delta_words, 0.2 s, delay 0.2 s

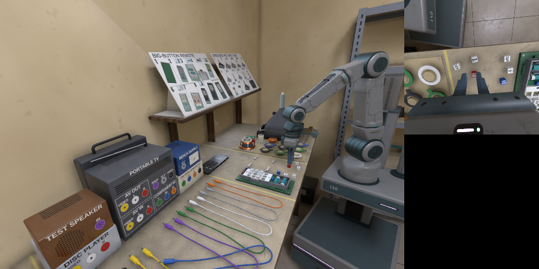R 379 442 778, 0 100 0, -57 0 -82, 21. Base. Camera 479, -3 33 94, 100 9 0

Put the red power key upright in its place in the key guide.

R left 4 down 3 near 1 cw 1 B500500500
